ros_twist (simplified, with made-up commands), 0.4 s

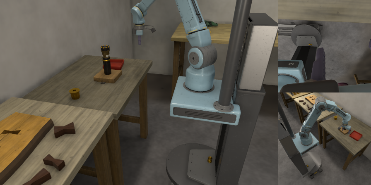R 464 -247 1006, 0 1 -100, 25 -97 -1, 72. Base. Camera 68 1087 1419, 26 -83 -49, -96 -28 -3

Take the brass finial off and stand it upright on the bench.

twist: {linear: {x: -0.169, y: -0.050, z: -0.130}, angular: {x: 0.01, y: 0.01, z: -0.37}}
gripper: {position: 0.072}
cmd_vel: {linear: {x: 0.000, y: 0.000}, angular: {z: 0.000}}
